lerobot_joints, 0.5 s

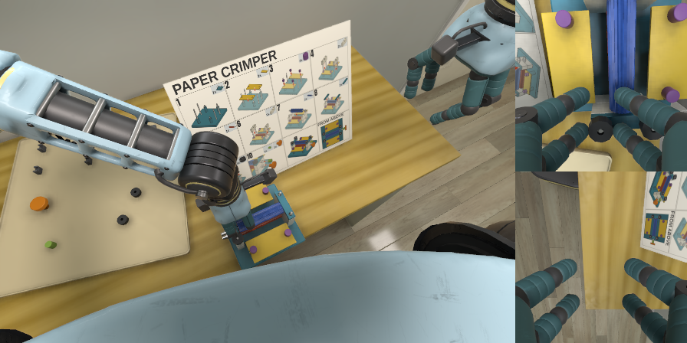R joints 101 91 -76 130 106 -109 28, 323 -343 305, 0 0 -100, 97 24 0, 40, tips 19 -28 131, 19 28 131, -19 28 131, -19 -28 132. L joints 105 13 -119 126 -95 57 -59, 279 -6 98, 1 -8 -100, -99 -16 0, 20, tips 19 19 130, 19 -17 130, -19 -19 131, -19 19 131. Torso joints 761. Base. Head -13 63. Camera 114 -16 601, 44 -10 -89, -22 -98 0
{"right_j1.pos": 100.7, "right_j2.pos": 91.2, "right_j3.pos": -75.7, "right_j4.pos": 130.4, "right_j5.pos": 106.4, "right_j6.pos": -109.0, "right_j7.pos": 27.9, "right_grip.pos": 36, "right_thumb_x.pos": 18.6, "right_thumb_y.pos": -28.2, "right_thumb_z.pos": 131.1, "right_index_x.pos": 18.6, "right_index_y.pos": 27.8, "right_index_z.pos": 131.1, "right_middle_x.pos": -18.6, "right_middle_y.pos": 27.8, "right_middle_z.pos": 131.4, "right_ring_x.pos": -18.6, "right_ring_y.pos": -28.4, "right_ring_z.pos": 131.6, "left_j1.pos": 104.9, "left_j2.pos": 12.7, "left_j3.pos": -118.7, "left_j4.pos": 125.8, "left_j5.pos": -95.4, "left_j6.pos": 57.2, "left_j7.pos": -59.2, "left_grip.pos": 18, "left_thumb_x.pos": 18.9, "left_thumb_y.pos": 18.8, "left_thumb_z.pos": 130.3, "left_index_x.pos": 18.6, "left_index_y.pos": -17.4, "left_index_z.pos": 130.4, "left_middle_x.pos": -18.6, "left_middle_y.pos": -19.1, "left_middle_z.pos": 130.9, "left_ring_x.pos": -18.6, "left_ring_y.pos": 19.0, "left_ring_z.pos": 130.5, "t1.pos": 761.2, "forward.pos": 0.0, "left.pos": 0.0, "turn_left.pos": 0.0, "pan.pos": -12.6, "tilt.pos": 63.1}

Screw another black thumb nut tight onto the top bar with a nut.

{"right_j1.pos": 100.7, "right_j2.pos": 91.1, "right_j3.pos": -75.7, "right_j4.pos": 130.4, "right_j5.pos": 106.4, "right_j6.pos": -109.0, "right_j7.pos": 27.9, "right_grip.pos": 35, "right_thumb_x.pos": 18.6, "right_thumb_y.pos": -28.2, "right_thumb_z.pos": 131.0, "right_index_x.pos": 18.6, "right_index_y.pos": 27.9, "right_index_z.pos": 131.0, "right_middle_x.pos": -18.6, "right_middle_y.pos": 27.9, "right_middle_z.pos": 131.3, "right_ring_x.pos": -18.6, "right_ring_y.pos": -28.5, "right_ring_z.pos": 131.6, "left_j1.pos": 105.0, "left_j2.pos": 12.8, "left_j3.pos": -118.5, "left_j4.pos": 125.7, "left_j5.pos": -95.3, "left_j6.pos": 57.6, "left_j7.pos": -54.7, "left_grip.pos": 25, "left_thumb_x.pos": 18.9, "left_thumb_y.pos": 20.7, "left_thumb_z.pos": 130.7, "left_index_x.pos": 18.6, "left_index_y.pos": -20.5, "left_index_z.pos": 130.6, "left_middle_x.pos": -18.6, "left_middle_y.pos": -20.5, "left_middle_z.pos": 130.8, "left_ring_x.pos": -18.6, "left_ring_y.pos": 19.8, "left_ring_z.pos": 130.9, "t1.pos": 761.2, "forward.pos": 0.1, "left.pos": -0.1, "turn_left.pos": 0.0, "pan.pos": -12.6, "tilt.pos": 63.1}
